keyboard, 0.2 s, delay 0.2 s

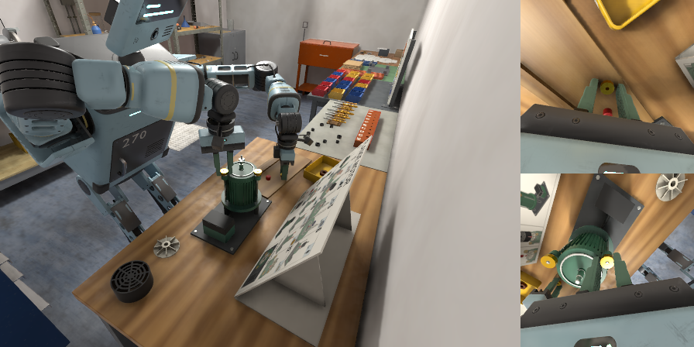R -86 403 575, 1 100 1, -96 1 -27, 22. L 110 555 780, 0 100 -1, 3 -1 -100, 32. Base. Camera 579, 2 58 81, 100 -4 0

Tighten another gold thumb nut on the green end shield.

R> e18 x10
